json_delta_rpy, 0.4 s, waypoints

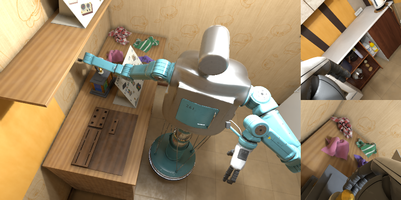R -144 -749 204, 0 -1 -100, -99 10 0, 23, tips 14 26 124, 23 64 125, 7 64 125. L 376 172 473, 0 0 -100, -100 0 0, 96, tips 15 12 123, 21 -106 124, 4 -106 125. Base. Camera 722 -114 1271, -56 -14 -82, -33 94 7

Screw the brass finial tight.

{"right": {"position": {"x": -0.5, "y": 0.3, "z": -0.1}, "rotation": {"roll": 0.6, "pitch": 0.1, "yaw": -22.1}, "grip": 0.09, "thumb": {"thumb_x": 2.9, "thumb_y": 15.7, "thumb_z": -4.0}, "index": {"index_x": -0.9, "index_y": -5.7, "index_z": -1.6}, "middle": {"middle_x": -0.3, "middle_y": -7.4, "middle_z": -2.8}}, "left": {"position": {"x": -0.4, "y": -0.4, "z": 0.1}}, "base": {"forward": -0.2, "left": 0.0, "turn_left": 0.0}}
